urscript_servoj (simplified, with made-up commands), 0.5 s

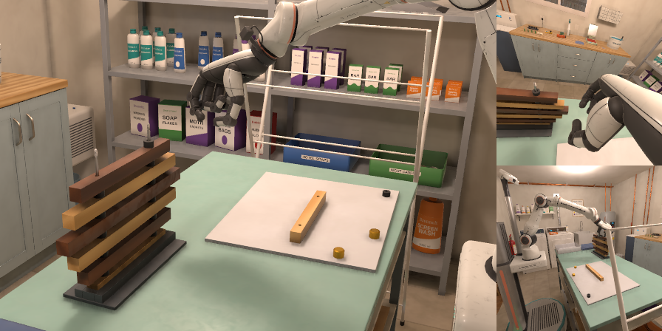R joints 23 23 88 23 38 -25, 758 -170 274, 15 33 -93, 93 -38 1, 18, tips 24 39 155, 24 94 157, 9 62 105, -14 59 92, -30 55 84. Torso joints 575. Base. Camera 221 1047 664, 32 -88 -34, -94 -35 2
servoj([0.3960, 0.4093, 1.5397, 0.3944, 0.6654, -0.4400])
rq_move(221)
set_thumb([0.024, 0.039, 0.155])
set_index([0.024, 0.094, 0.157])
set_middle([0.009, 0.062, 0.105])
set_ring([-0.014, 0.059, 0.092])
set_little([-0.030, 0.055, 0.084])
set_torso([0.575])
set_base([0.000, 0.000, 0.0000])

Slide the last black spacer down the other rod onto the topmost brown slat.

servoj([0.4990, 0.2488, 1.8273, 0.2273, 0.4157, 0.0029])
rq_move(220)
set_ring([-0.014, 0.057, 0.093])
set_base([0.000, 0.000, -0.0001])
